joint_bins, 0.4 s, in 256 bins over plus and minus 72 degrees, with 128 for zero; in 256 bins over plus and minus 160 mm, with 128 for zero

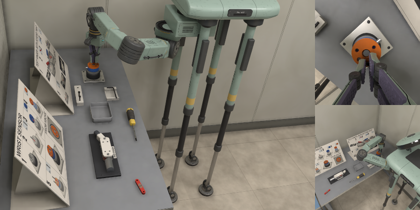R joints -51 107 77 129 69 89 -129, 563 -107 101, 0 0 -100, 75 -66 0, 6. Torso joints 588. Base. Camera 815 1570 1075, -28 -76 -59, -96 27 11

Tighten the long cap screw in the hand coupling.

129 122 126 128 131 134 170 15 128 128 128 128
